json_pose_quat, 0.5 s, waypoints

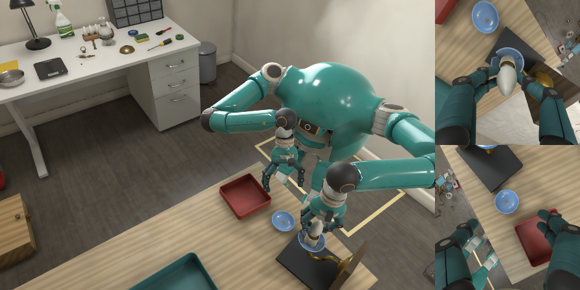R 443 32 150, 30 30 -90, 71 -71 0, 103, tips 0 -60 145, 12 58 146, -12 60 146. L 555 192 194, 0 1 -100, -42 91 1, 25, tips 0 22 146, 12 -20 146, -12 -21 146. Base. Camera 1078 207 968, -57 -41 -71, -59 80 1
{"right": {"position": [0.443, 0.032, 0.150], "rotation": [0.084, -0.901, -0.373, -0.203], "gripper": 0.103, "thumb": [0.000, -0.060, 0.145], "index": [0.012, 0.058, 0.146], "middle": [-0.012, 0.060, 0.146]}, "left": {"position": [0.555, 0.192, 0.194], "rotation": [0.001, 0.214, -0.977, -0.004], "gripper": 0.025, "thumb": [0.000, 0.022, 0.146], "index": [0.012, -0.020, 0.146], "middle": [-0.012, -0.021, 0.146]}, "base": [0.000, 0.000, 0.000]}

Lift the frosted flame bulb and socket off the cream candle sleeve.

{"right": {"thumb": [0.000, -0.061, 0.145], "index": [0.012, 0.059, 0.146]}, "left": {"position": [0.555, 0.194, 0.233], "rotation": [-0.001, 0.213, -0.977, -0.004], "gripper": 0.011, "thumb": [0.000, 0.005, 0.139], "index": [0.012, -0.007, 0.142], "middle": [-0.012, -0.009, 0.143]}}
